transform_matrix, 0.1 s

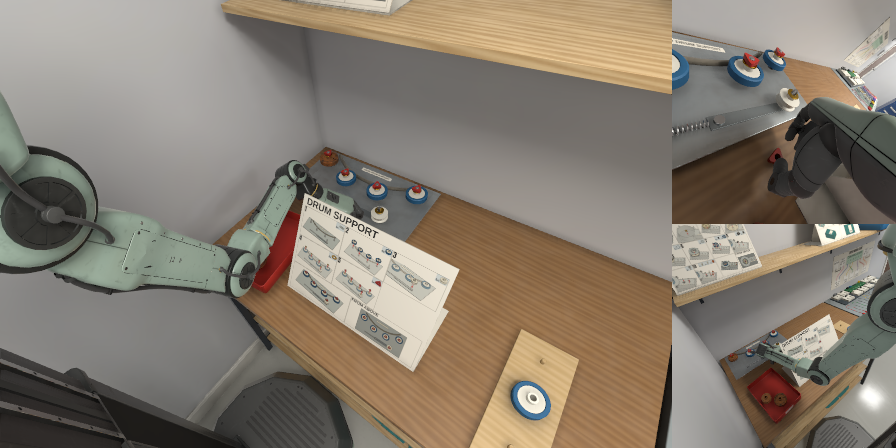R 632 91 28, 0 0 -100, 54 -84 0, 21, tips 22 28 129, 23 84 130, 8 52 89, -13 49 79. Base. Camera 123 -403 855, 45 47 -76, 62 -77 -10
matrix: 0.843 0.537 -0.004 0.632 0.537 -0.843 -0.004 0.091 -0.006 0.002 -1.000 0.028; gripper: 0.021; thumb: 0.022 0.028 0.129; index: 0.023 0.084 0.130; middle: 0.008 0.052 0.089; ring: -0.013 0.049 0.079
base: 0.000 0.000 0.000

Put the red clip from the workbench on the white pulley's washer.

matrix: 0.844 0.536 -0.002 0.632 0.536 -0.844 -0.002 0.091 -0.003 0.000 -1.000 0.023
